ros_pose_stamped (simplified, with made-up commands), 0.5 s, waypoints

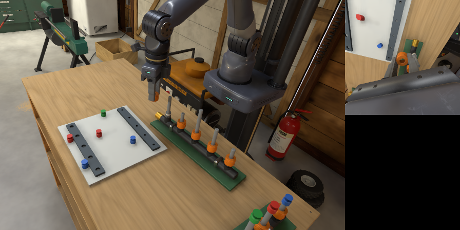R 543 45 155, -1 0 -100, -84 -55 1, 29. Base. Camera 928 588 577, -53 -60 -60, -79 60 10
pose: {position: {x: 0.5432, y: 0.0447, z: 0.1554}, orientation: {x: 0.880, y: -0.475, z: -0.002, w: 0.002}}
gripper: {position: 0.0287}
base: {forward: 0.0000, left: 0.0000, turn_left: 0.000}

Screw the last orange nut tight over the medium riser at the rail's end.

pose: {position: {x: 0.5133, y: 0.0536, z: 0.1710}, orientation: {x: 0.979, y: -0.206, z: -0.002, w: 0.003}}
gripper: {position: 0.0000}
base: {forward: 0.0000, left: 0.0001, turn_left: 0.000}
